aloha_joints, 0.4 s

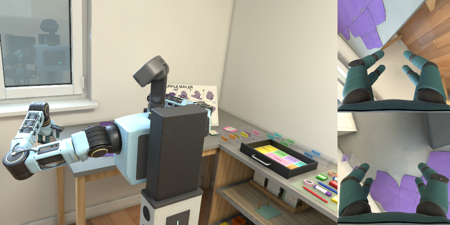R joints 81 48 -77 87 62 -84 -117, 613 -296 871, 38 -17 -91, -83 38 -41, 101, tips 19 -59 131, 19 58 131, -19 58 131, -19 -58 131. L joints 36 65 -21 109 78 -81 -17, 525 312 897, 42 -27 -87, -59 64 -49, 39, tips 19 28 131, 19 -28 131, -19 -28 131, -19 28 131. Torso joints 581. Base. Camera -884 557 1542, 79 -52 -32, -52 -85 9
[0.621, 1.139, -0.372, 1.898, 1.353, -1.422, -0.295, 0.35, 0.019, 0.028, 0.131, 0.019, -0.028, 0.131, -0.019, -0.028, 0.131, -0.019, 0.028, 0.131, 1.411, 0.844, -1.340, 1.526, 1.079, -1.474, -2.046, 0.90, 0.019, -0.059, 0.131, 0.019, 0.058, 0.131, -0.019, 0.058, 0.131, -0.019, -0.058, 0.131, 0.581, 0.000, 0.000, 0.000]

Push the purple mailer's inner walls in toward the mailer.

[1.015, 1.061, -0.800, 1.827, 1.235, -1.283, -0.949, 0.35, 0.019, 0.027, 0.131, 0.019, -0.027, 0.132, -0.019, -0.027, 0.132, -0.019, 0.027, 0.132, 1.411, 0.843, -1.340, 1.524, 1.079, -1.475, -2.047, 0.90, 0.019, -0.058, 0.131, 0.019, 0.059, 0.131, -0.019, 0.059, 0.131, -0.019, -0.058, 0.131, 0.581, 0.000, 0.000, 0.000]
